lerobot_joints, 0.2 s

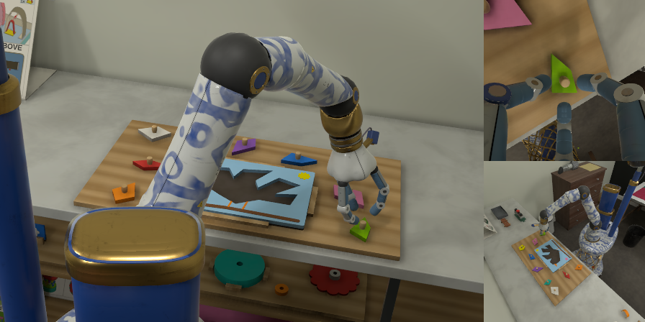R joints 57 20 11 103 -25 50 130, 335 -402 863, -7 -29 -95, -94 -29 16, 33, tips 0 -25 147, 21 12 147, -21 12 147. Torso joints 385. Base. Camera -717 -37 1643, 84 -10 -53, -8 -99 6
{"j1.pos": 57.4, "j2.pos": 20.3, "j3.pos": 11.3, "j4.pos": 103.1, "j5.pos": -24.8, "j6.pos": 49.7, "j7.pos": 129.6, "grip.pos": 23, "thumb_x.pos": 0.0, "thumb_y.pos": -25.0, "thumb_z.pos": 146.5, "index_x.pos": 21.4, "index_y.pos": 12.2, "index_z.pos": 146.8, "middle_x.pos": -21.3, "middle_y.pos": 12.1, "middle_z.pos": 146.8, "t1.pos": 385.0, "forward.pos": 0.0, "left.pos": 0.0, "turn_left.pos": 0.0}

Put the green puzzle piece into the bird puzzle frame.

{"j1.pos": 57.9, "j2.pos": 21.5, "j3.pos": 10.7, "j4.pos": 103.8, "j5.pos": -25.3, "j6.pos": 47.5, "j7.pos": 129.0, "grip.pos": 8, "thumb_x.pos": 0.0, "thumb_y.pos": -13.0, "thumb_z.pos": 146.5, "index_x.pos": 10.4, "index_y.pos": 6.2, "index_z.pos": 146.8, "middle_x.pos": -10.3, "middle_y.pos": 6.0, "middle_z.pos": 146.8, "t1.pos": 385.0, "forward.pos": 0.0, "left.pos": -0.2, "turn_left.pos": 0.0}
